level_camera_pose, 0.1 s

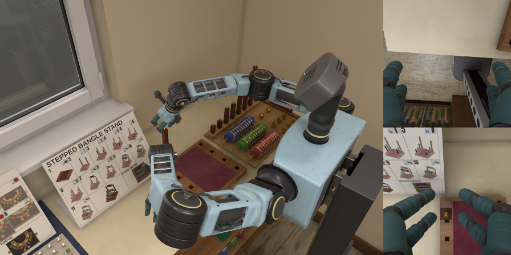R -114 878 1007, -33 89 32, 69 0 72, 30, tips 19 -23 131, 19 23 131, -19 23 131, -19 -23 131. L -86 919 663, 0 100 0, 65 0 76, 112, tips 19 66 131, 19 -66 131, -19 -66 131, -19 66 131. Base. Camera 1174, 0 66 75, 100 0 0
R471719502467589532569500572030t500500500i500500500m500500500r500500500 L479730416500600500565500576112t500500500i500500500m500500500r500500500 B500500500

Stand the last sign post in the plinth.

R475708502467589532569500572030m500501500
